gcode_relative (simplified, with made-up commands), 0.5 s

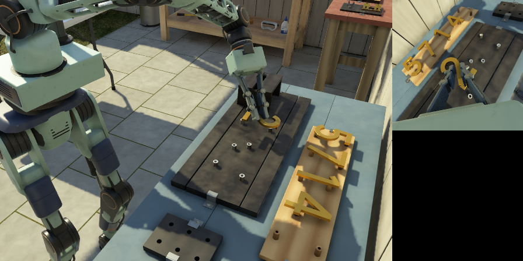R 562 329 86, 60 -36 -72, -52 -86 0, 16. Base. Camera 940 -419 633, -51 62 -60, 78 63 0

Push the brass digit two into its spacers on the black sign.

G91 G1 X-27.6 Y30.4 Z-12.0 A-0.1 B0.0 C0.4 S0.0
